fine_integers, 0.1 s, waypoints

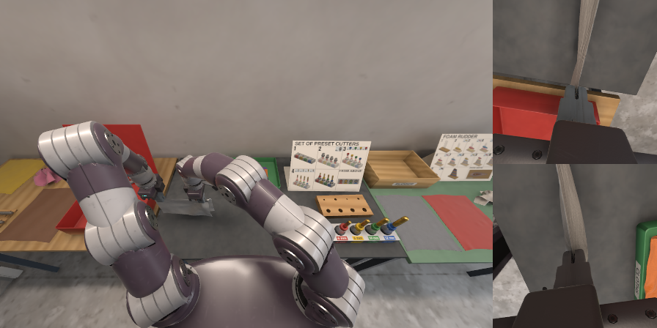R 388 198 197, 2 1 -100, 100 1 2, 2. L 391 379 198, 2 0 -100, -100 1 -2, 2. Base. Head 0 48. Camera 21 3 838, 67 0 -74, 0 -100 0
38766,19820,19674,22057,22261,396,233,39121,37890,19775,-22057,22185,-170,232,0,0,0,-11,8372

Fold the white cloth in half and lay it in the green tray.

40332,16769,20151,22132,22349,75,58,40681,35840,20339,-22124,22226,-41,175,8,8,0,89,8348
